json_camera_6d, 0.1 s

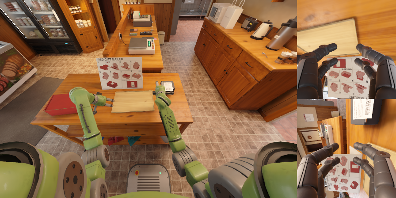R 81 -98 787, 0 -47 89, 0 89 47, 30, tips 18 -23 147, 18 23 147, -18 22 146, -18 -23 146. L -299 27 734, 16 17 97, -97 -15 19, 40, tips 19 28 147, 18 -28 147, -18 -28 147, -18 27 147. Base. Head 0 52. Camera 1604, 0 -62 -79
{"right": {"position": [0.081, -0.098, 0.787], "rotation": [1.000, -0.004, 0.000, 0.004, 0.885, 0.465], "gripper": 0.030, "thumb": [0.018, -0.023, 0.147], "index": [0.018, 0.023, 0.147], "middle": [-0.018, 0.022, 0.146], "ring": [-0.018, -0.023, 0.146]}, "left": {"position": [-0.299, 0.027, 0.734], "rotation": [-0.174, 0.975, -0.140, -0.972, -0.147, 0.185], "gripper": 0.040, "thumb": [0.019, 0.028, 0.147], "index": [0.018, -0.028, 0.147], "middle": [-0.018, -0.028, 0.147], "ring": [-0.018, 0.027, 0.147]}, "base": [0.000, 0.000, 0.000], "head": [0.000, 0.902]}

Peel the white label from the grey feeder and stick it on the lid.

{"right": {"position": [0.081, -0.098, 0.787], "rotation": [1.000, -0.005, -0.002, 0.005, 0.885, 0.465], "gripper": 0.030, "thumb": [0.018, -0.023, 0.147], "index": [0.018, 0.023, 0.146], "middle": [-0.018, 0.023, 0.146], "ring": [-0.018, -0.023, 0.146]}, "left": {"position": [-0.299, 0.027, 0.734], "rotation": [-0.174, 0.975, -0.140, -0.972, -0.146, 0.186], "gripper": 0.039, "thumb": [0.019, 0.028, 0.147], "index": [0.018, -0.028, 0.147], "middle": [-0.018, -0.028, 0.147], "ring": [-0.018, 0.027, 0.147]}, "base": [0.000, -0.034, 0.000], "head": [0.001, 0.902]}
